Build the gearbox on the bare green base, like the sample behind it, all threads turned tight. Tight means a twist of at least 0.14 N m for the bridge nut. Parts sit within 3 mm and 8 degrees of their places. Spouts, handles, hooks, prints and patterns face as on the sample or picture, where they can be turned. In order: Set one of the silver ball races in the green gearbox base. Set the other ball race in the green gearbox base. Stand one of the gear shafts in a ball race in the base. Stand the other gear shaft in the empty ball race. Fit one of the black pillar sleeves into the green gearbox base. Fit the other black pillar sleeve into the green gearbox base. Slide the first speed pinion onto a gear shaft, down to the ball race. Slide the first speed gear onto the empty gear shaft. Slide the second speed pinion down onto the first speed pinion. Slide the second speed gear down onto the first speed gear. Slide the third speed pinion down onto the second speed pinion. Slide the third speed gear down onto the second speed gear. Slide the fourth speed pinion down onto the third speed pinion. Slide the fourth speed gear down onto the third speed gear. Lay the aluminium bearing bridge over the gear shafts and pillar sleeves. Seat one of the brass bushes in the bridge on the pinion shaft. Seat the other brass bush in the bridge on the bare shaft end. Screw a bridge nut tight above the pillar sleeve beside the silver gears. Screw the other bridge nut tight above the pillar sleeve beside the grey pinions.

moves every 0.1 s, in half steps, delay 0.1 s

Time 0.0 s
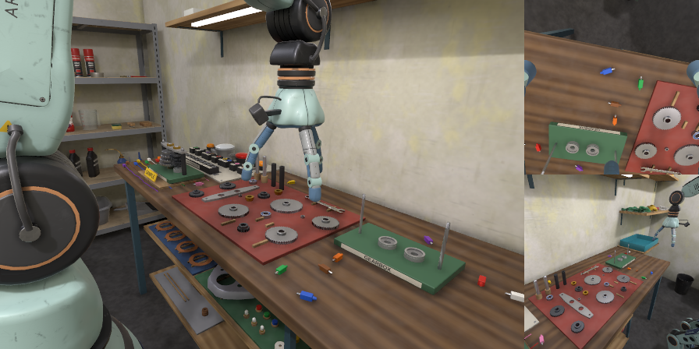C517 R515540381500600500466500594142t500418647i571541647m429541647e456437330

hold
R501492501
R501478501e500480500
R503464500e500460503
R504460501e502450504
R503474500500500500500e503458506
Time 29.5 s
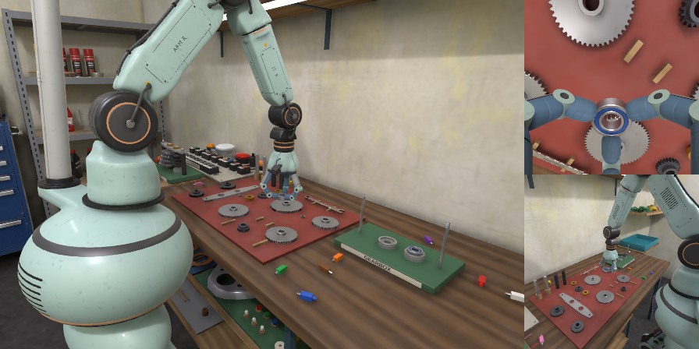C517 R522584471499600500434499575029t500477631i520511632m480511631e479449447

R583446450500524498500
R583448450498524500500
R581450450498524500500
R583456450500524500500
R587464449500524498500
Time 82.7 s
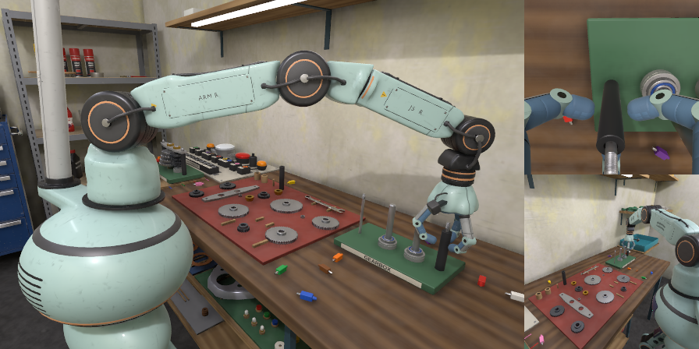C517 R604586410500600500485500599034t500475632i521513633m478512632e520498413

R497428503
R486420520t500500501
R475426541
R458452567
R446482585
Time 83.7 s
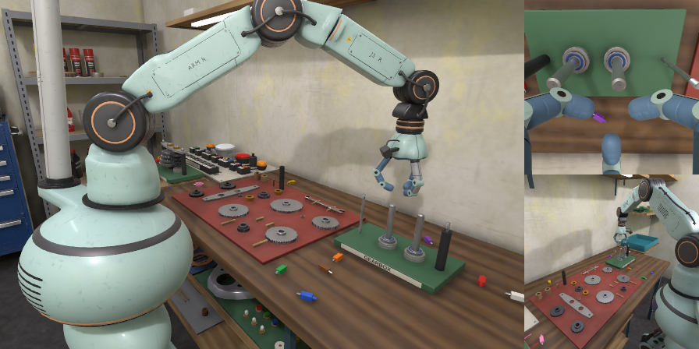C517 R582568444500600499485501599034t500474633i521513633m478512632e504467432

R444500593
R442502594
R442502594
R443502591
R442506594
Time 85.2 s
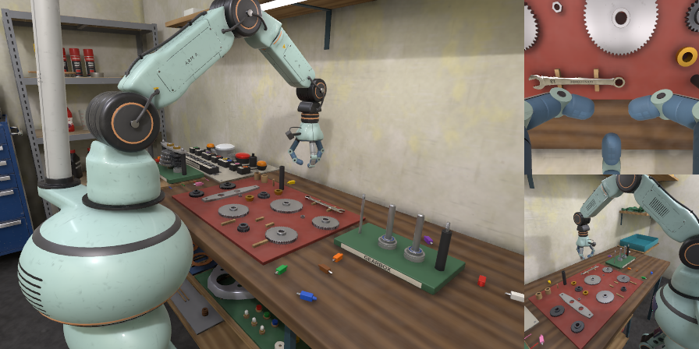C517 R536574518500600499485501599034t500474633i521513633m478512632e482465468

R443512591
R445512591
R453514579
R460516565
R473520543
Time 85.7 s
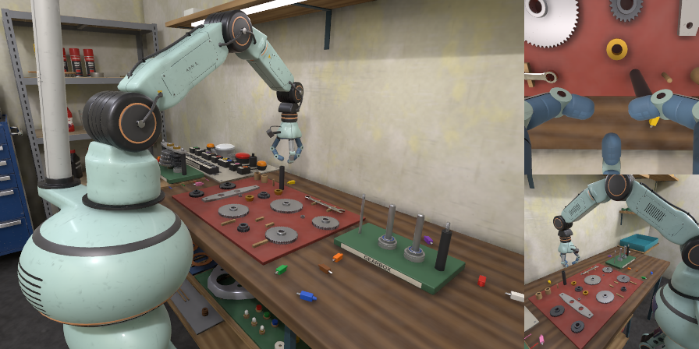C517 R521577542500600499485501599034t500474633i521513633m478512632e476474480

R485522524
R493516512
hold
hold
hold
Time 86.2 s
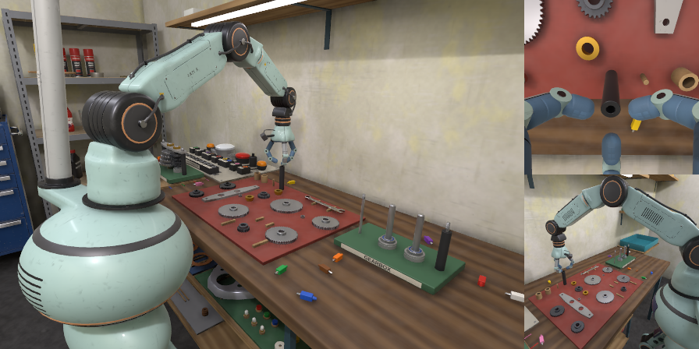C517 R518581547500600499485501599034t500474633i521513633m478512632e476477483

hold
R502514500502500500500
R502528500
R500540498
R500546500
R500540500
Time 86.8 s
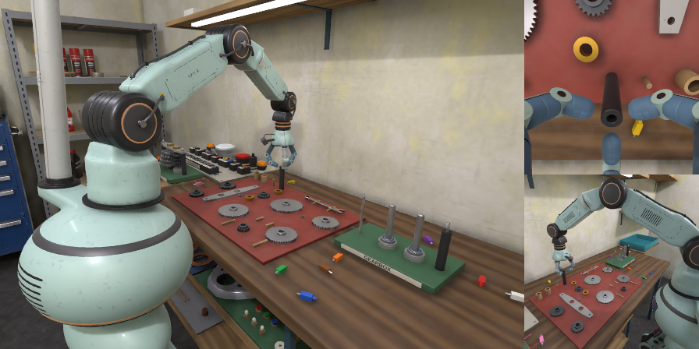C517 R518589546500600500485500599034t500474633i521513633m478512632e477481484

R500530500
R500516500
hold
hold
Rt500505500i496497500m504498500
hold
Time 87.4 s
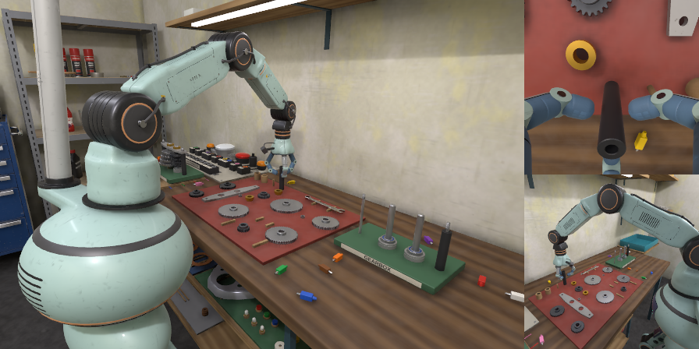C517 R518593547500600500485500599033t500475633i521512633m479512632e478483485

Rt500505500i496497500m504498500
Rt500504500i496497500m504498500
Rt500503500i496498500m504498500
Rt500503500i495498500m504498500
Rt500504500i495498500m504498500
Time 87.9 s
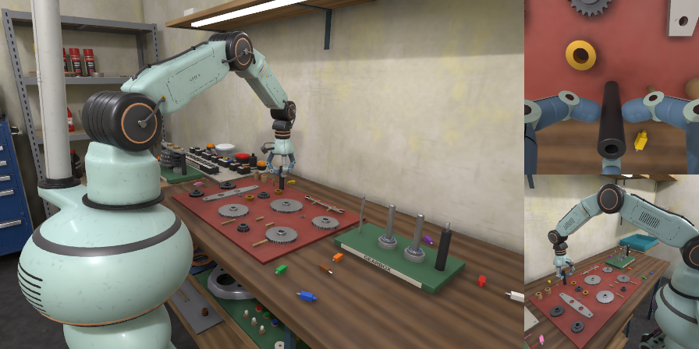C517 R518593547500600500485500599019t500482633i515508633m485509633e478483485

Rt500504500i498499500m502499500
Rt500501498i497498498m503498498
Rt500504496i492495494m508495494
Rt500508493i487492489m513492490
Rt500510493i486492489m514492490
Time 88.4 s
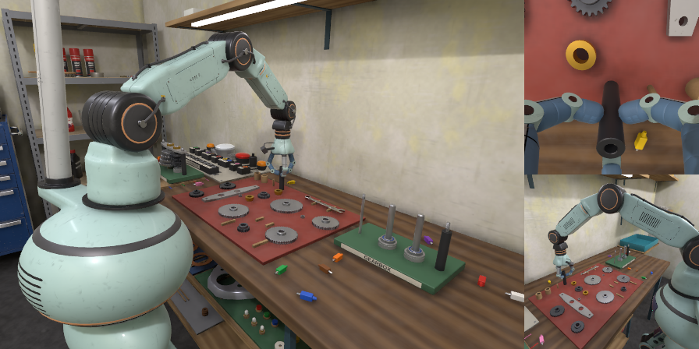C517 R518593547500600500485500599015t500483632i513507632m486508632e478483485

hold
Ri487493491
Rt500509495
hold
hold
R500482500
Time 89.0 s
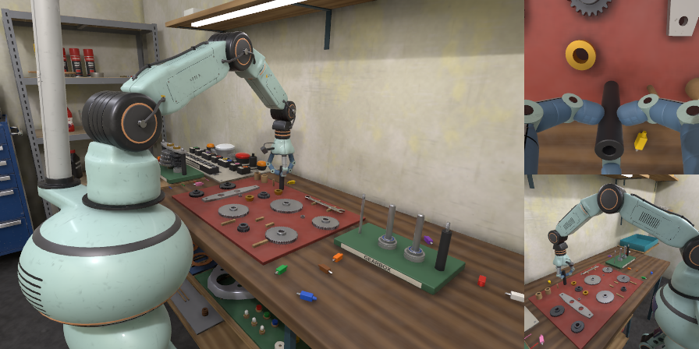C517 R518593547500600500485500599014t500484632i512507632m486508632e478483485

R501462498
R503442493
R508430482
R524434453
R538446427
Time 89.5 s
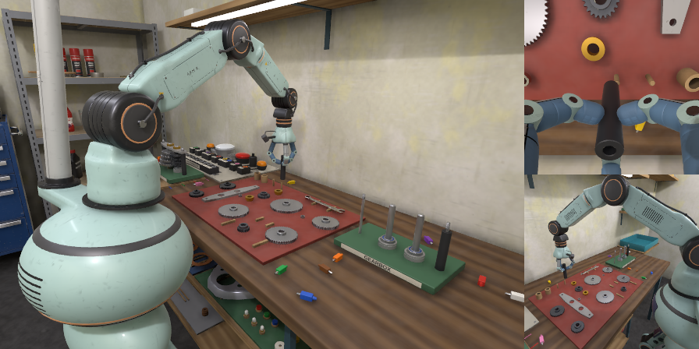C517 R522577539500600500485500599014t500484632i512507632m486507632e477472479

R547460411
R550468406
R551474404
R552474406
R550472406
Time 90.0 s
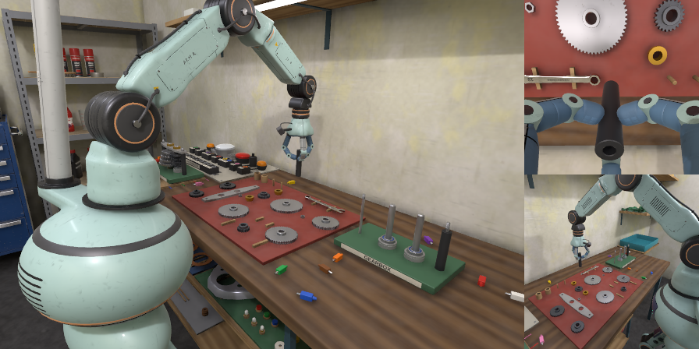C517 R535569516500600501485499599014t500484632i512507632m486507632e481460464

R550472406
R550472406
R550474406
R550472406
R551472404
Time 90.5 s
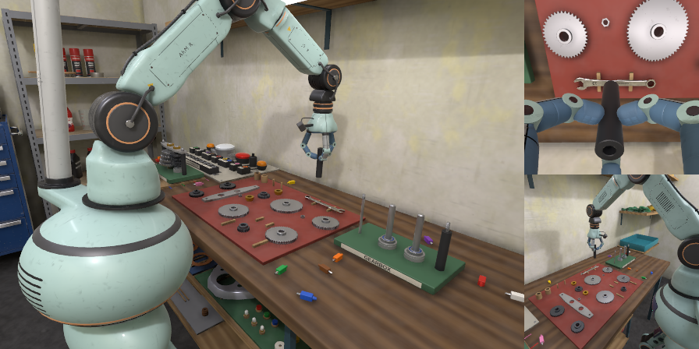C517 R549562490500600501485499599014t500484632i512507632m486507632e484454451

R551472404
R550474406
R550474406
R550474408
R545480420
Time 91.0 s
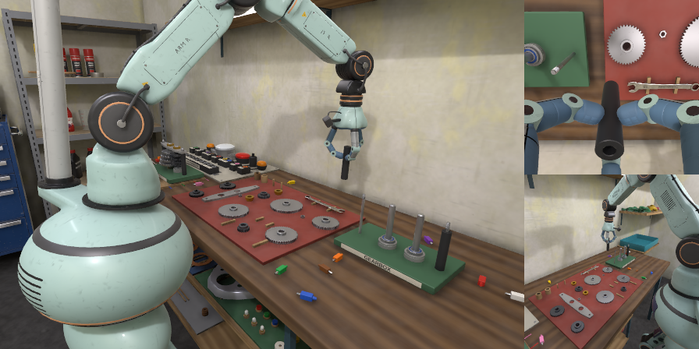C517 R564554462500600501485499599014t500484632i512507632m486507632e488452439

R537488430
R527494448
R518498465
R510498483
Ri488492491m514493490
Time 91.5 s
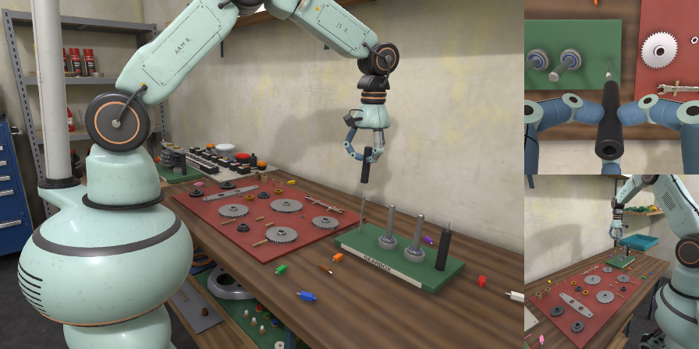C517 R570552452500600501485499599014t500484632i512507632m486507632e492454434

R500500500
hold
R500504500
R500518500
R500532502
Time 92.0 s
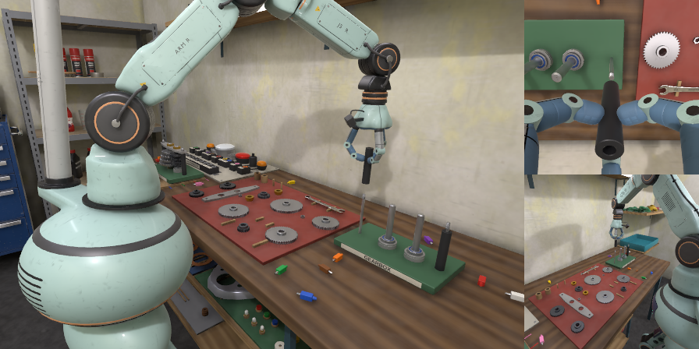C517 R570555452500600500485500599014t500484632i512507632m487508632e492454434

R500536502
R502532501
R500522500
R500516500
hold
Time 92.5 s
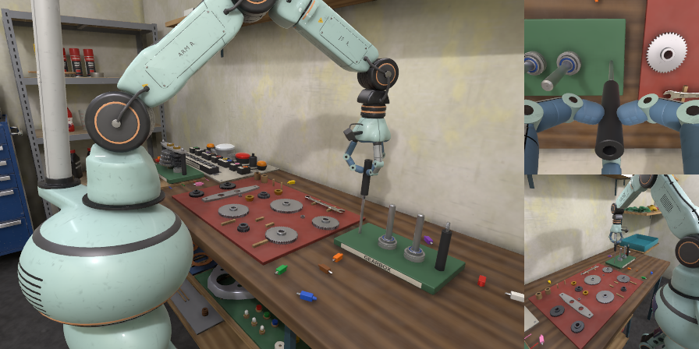C517 R570562452500600500485500599014t500484632i512507632m487508632e495457435

hold
R500500500
hold
R500504500
R500516500
R500532500
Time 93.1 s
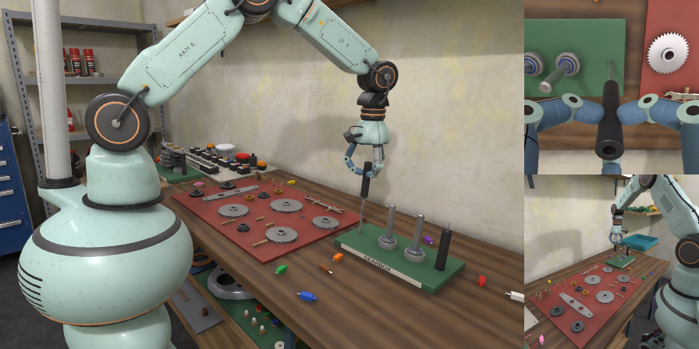C517 R570565452500600500485500599014t500484632i512507632m487508632e496458435

R500550500
R500564500
R500572502
R500572502
R502566500
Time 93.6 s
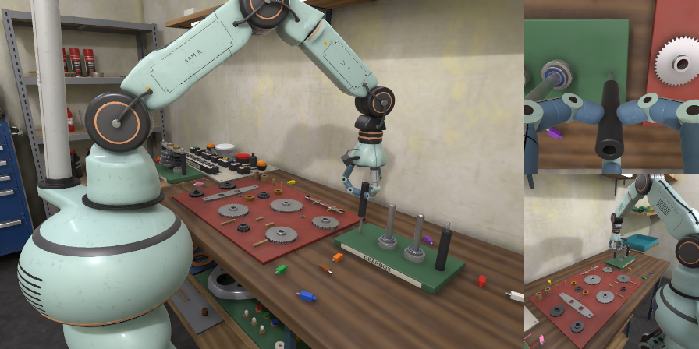C517 R570583452500600500485500599014t500484632i513507632m487508632e501465436

R502556500
R502542501
R502528501
R502514501
hold
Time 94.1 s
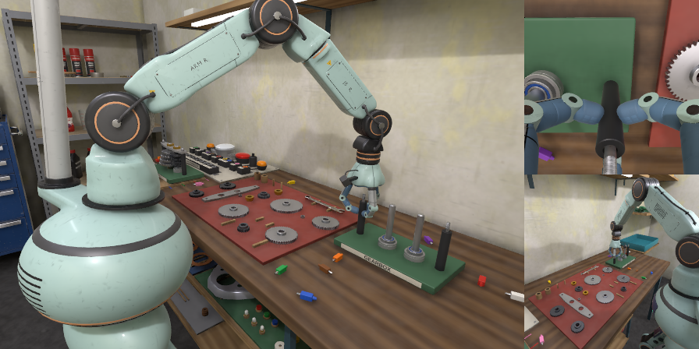C517 R570590452500600500485500599014t500484632i513507632m488508631e505470437

hold
R500504500t500505498i493496496m506496496
R502502500t500501500i499500500m501500500
R502500501t500498500i502501500m498501500
Rt500496500i503502500m496502500
R500500500t500492500i507504500m493504500
R500496500t500492500i507505500m493503501
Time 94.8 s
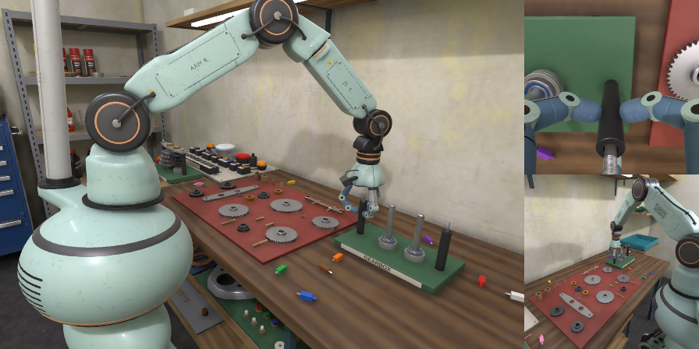C517 R570590452500600500485500599026t500478632i518509633m483510631e505470437

R500480500t500496500i505504500
R500462500i501502500
R498442499t500501500
R494428499t500501500
R476420502498506500500
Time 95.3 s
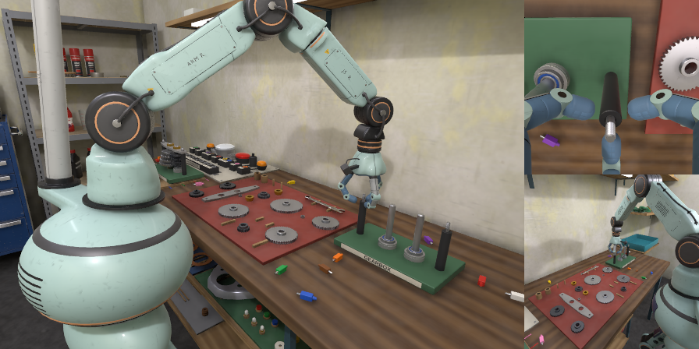C517 R569578452500600500485500599032t500475632i521512633m479512632e500464436

R452428505498512500500
R422456508500518500500
R401490509500524502500
R394516511500526502500
R394530511500526502500
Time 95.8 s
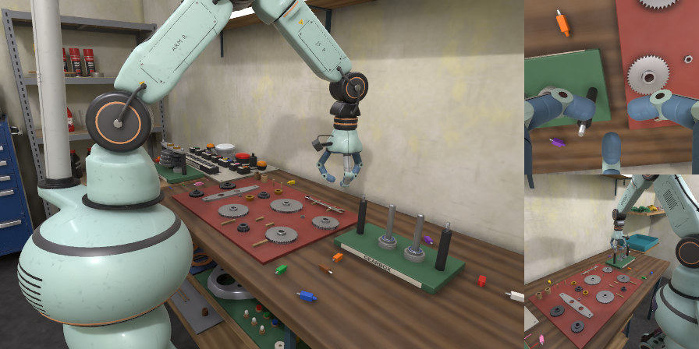C517 R545571454501600500506500600032t500476632i521512633m479512632e485448436

R398538510500526502500
R399542509500524502500
R402544511500524500500
R400544511500526500500
R399542509500526502500
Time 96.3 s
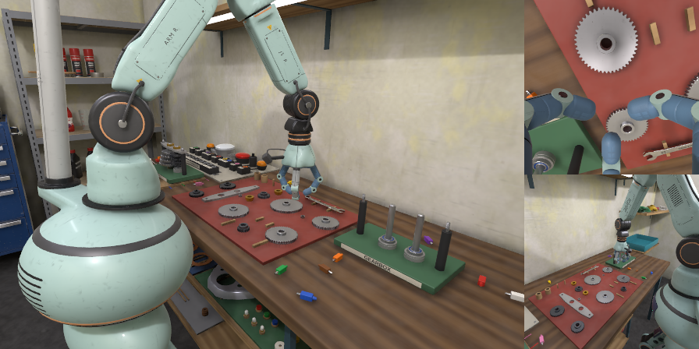C517 R520581456501600500528500596032t500476632i521512633m479512632e476444440

R399544509500526502500
R402544511500524502500
R404544510500524502500
R415542508500526502500
R432540508500526502500
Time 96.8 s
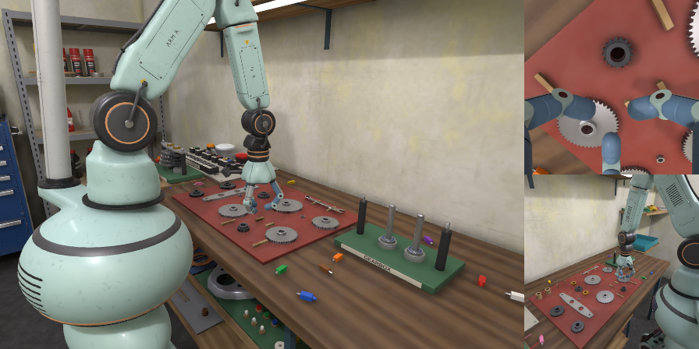C517 R493593459500600500550500586032t500476632i521512633m479512632e474446448

R456534506500524502500
R476528504502522500500
R490516502502514500500
hold
hold
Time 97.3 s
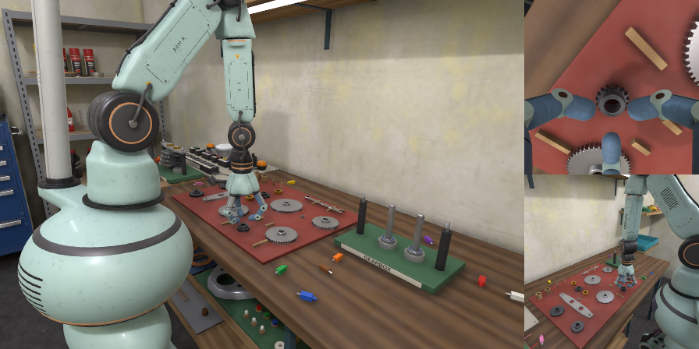C517 R487599459500600499563501577032t500476632i521512633m479512632e476450454

hold
R502510501500504500500
R502516501500506500500
R500510502
hold
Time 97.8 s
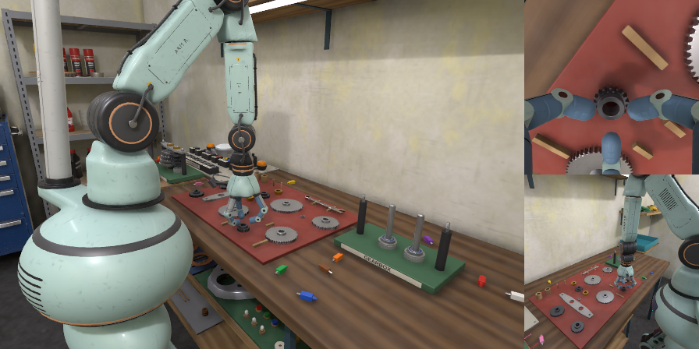C517 R487601460500600499565501576032t500476632i521512633m479512632e478452455

hold
hold
R500500500500500500500
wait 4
R500494500
R498490499502500500500
R497488497
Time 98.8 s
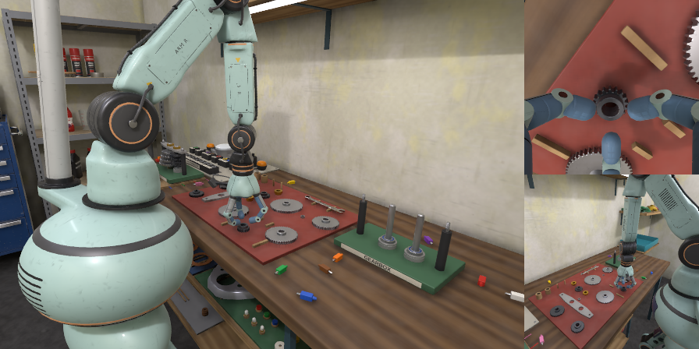C517 R487600460500600499565501576032t500476632i521512633m479512632e477450454

R500488498
hold
hold
R500500500500500500500
hold
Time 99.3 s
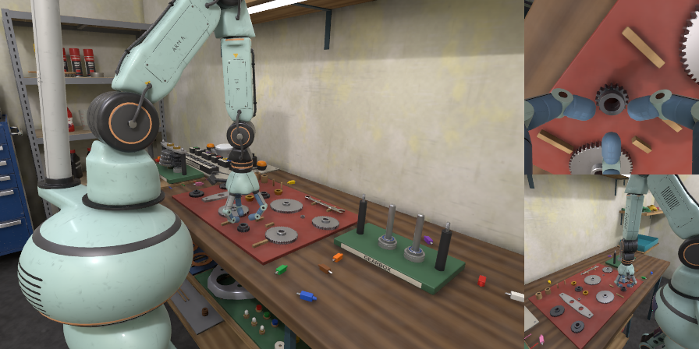C517 R487598459500600500565500576032t500476632i521512633m479512632e476449453

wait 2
R500498500e488500493
Re478502487
Re475506483
Re473506482
Re475506481
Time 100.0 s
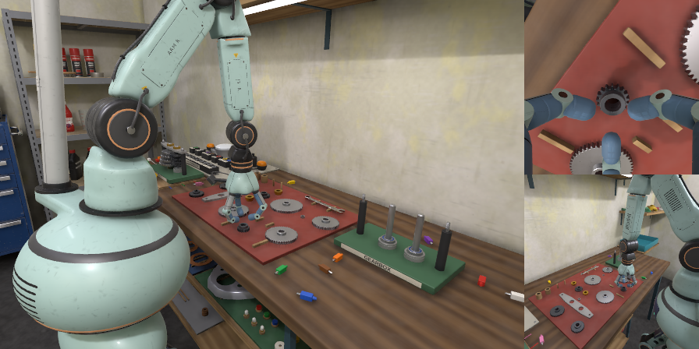C517 R487598459500600500565500576032t500476632i521512633m479512632e471450450

R502500501e478506485
R500500500e483506488
Re490506492
hold
hold
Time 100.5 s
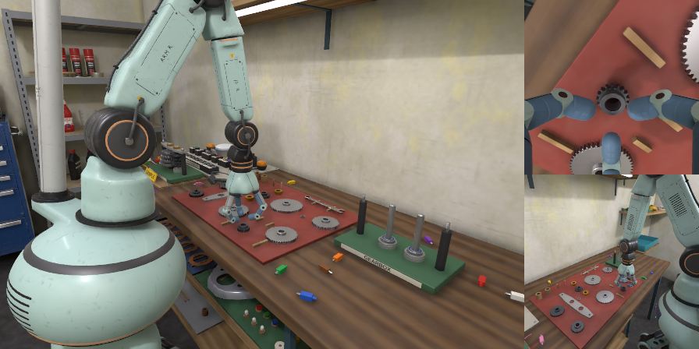C517 R487598459500600500565500576032t500476632i521512633m479512632e467451447

hold
hold
hold
R500504498500486500500
R500506498500474500500
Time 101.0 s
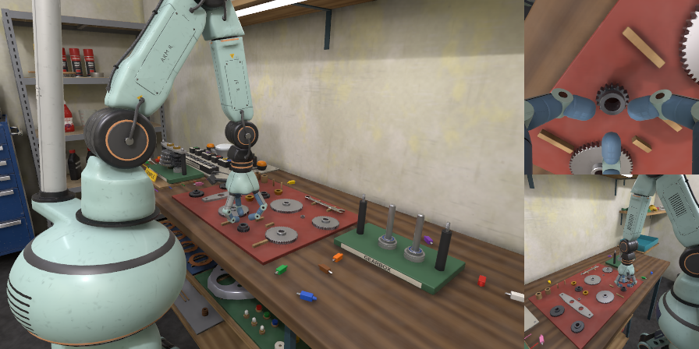C517 R487599459500600500560500580032t500476632i521512633m479512632e467451447

R500504500498480500500
hold
R500500500
hold
R500502500
R500514500502490500500
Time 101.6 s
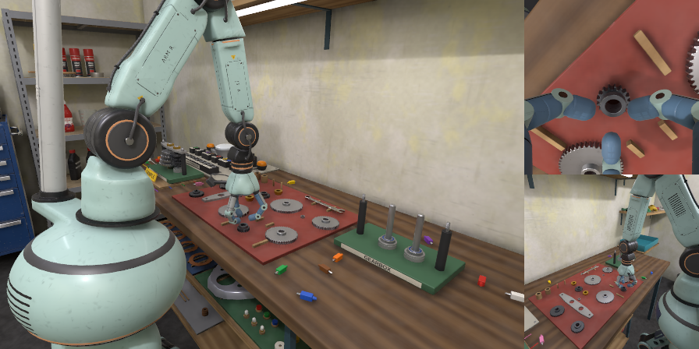C517 R487600459500600500554500584032t500476632i521512633m479512632e468452448

R500526500502482500500
R500530502500486500500
R500526502500492500500
R500514500
R500504500
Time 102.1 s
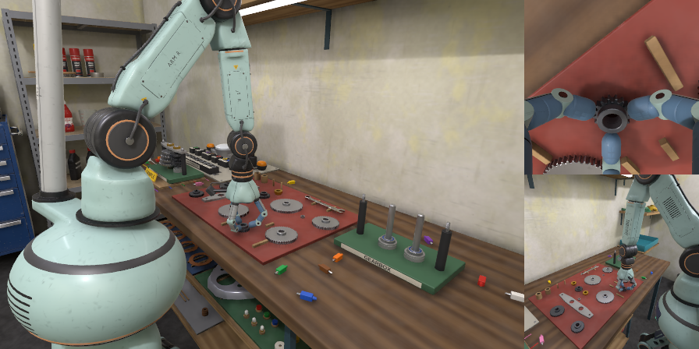C517 R487605459500600500546500589032t500476632i521512633m479512632e473457451

hold
hold
Rt500512500i490494500m510494500
hold
Rt500505500i495497500m505497500
Rt500509491i485491487m515491487
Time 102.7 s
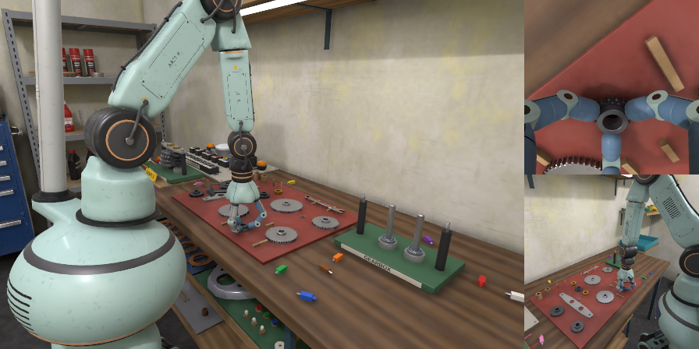C517 R487605459500600500546500589026t500480635i518511635m482511635e472456451

Rt500519482i474484472m527484472
Rt500526474i467481459m533481459
Rt500527476i467482461m533482461
hold
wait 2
R500484500
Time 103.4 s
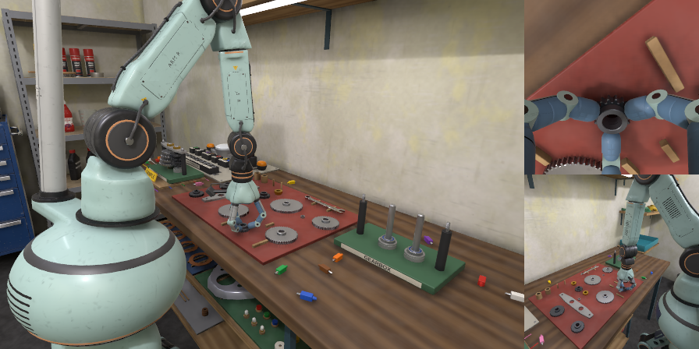C517 R487605459500600500546500589026t500480633i519511634m481510634e473457451

R504466499
R515452492500496500500
R530444487500492500500
R557446478500490500500
R579452471500488500500
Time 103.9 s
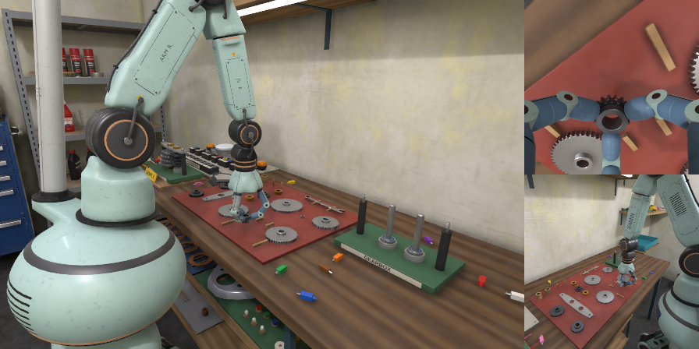C517 R494593457500600501541499591026t500480634i519511634m481510634e466448442

R589458467498486500500
R593462466498486499500
R595462465500486498500
R591462466500486500500
R593462466498486500500
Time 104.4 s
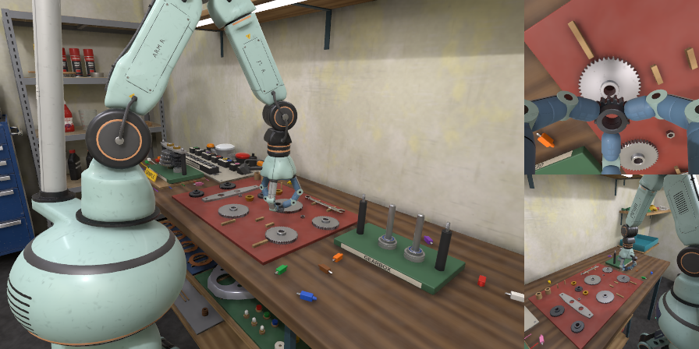C517 R519582448499600501529499596026t500480634i519511634m481510634e470448434

R593464468498486499500
R593464468500486498500
R593462466500486498500
R593462466500486498500
R593462466500486498500
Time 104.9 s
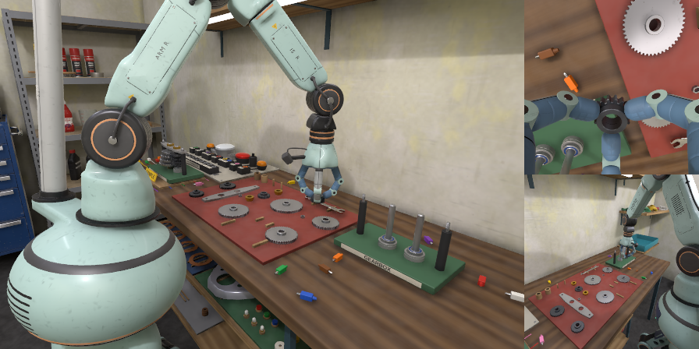C517 R542573439500600500517500599026t500480634i519511634m481510634e478452429

R595468465500486500500
R595474465500486500500
R597484465500486498500
R598492464500486498500
R598498464500486498500
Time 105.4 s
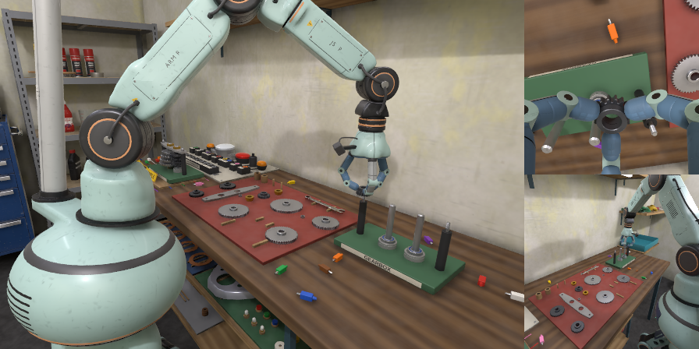C517 R571566429499600501502499600026t500480634i519511634m481510634e493463425

R597500465500486498500
R585500470500486498500
R568502476500486498500
R552504484500486498500
R534506488500488498500
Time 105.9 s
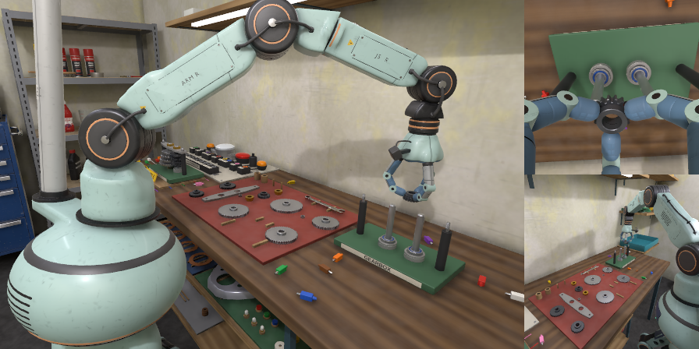C517 R591566422499600500490500599026t500480634i519511634m481510634e508481420

R519504493500492498500
hold
R500500500
hold
R500502500
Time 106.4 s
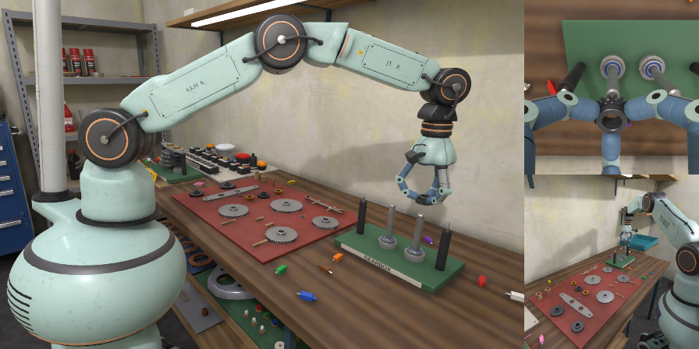C517 R594567421500600500485500599026t500480634i519511634m481510634e509484419

R500512500
R500526502
R500532502
R500530500
R500526500
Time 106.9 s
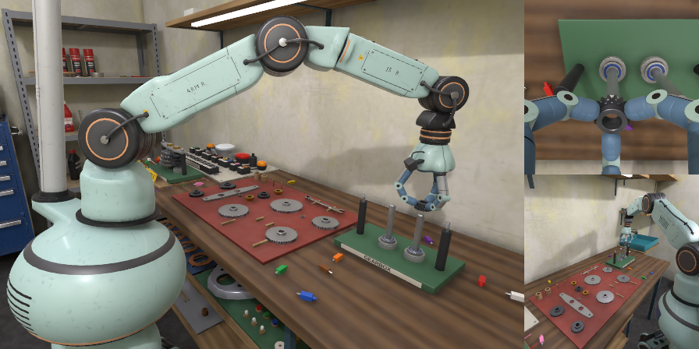C517 R594573421500600500485500599026t500480634i519511634m481510634e510486419

R500520500
hold
R500502500
hold
hold
R500518500
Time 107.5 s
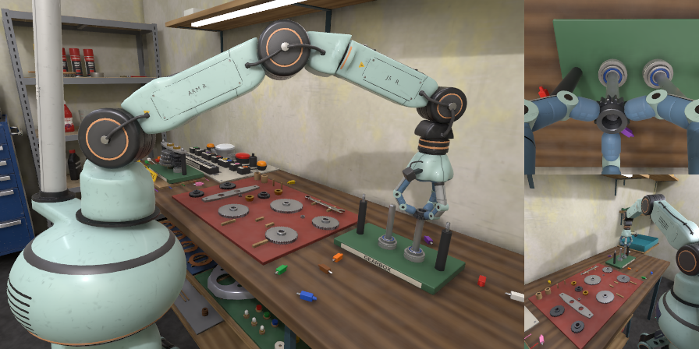C517 R594576421500600500485500599026t500480634i519511634m481510634e511487419

R500538500t500526475i466482462m533482461
R500556500
R500566502
R499566502
R498560500
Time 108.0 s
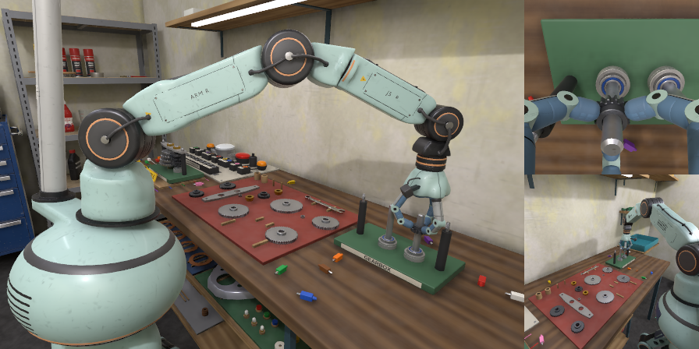C517 R594589421500600500485500599026t500480633i519511634m481510634e514493420

R500546500
R500530502
R500516500
hold
hold
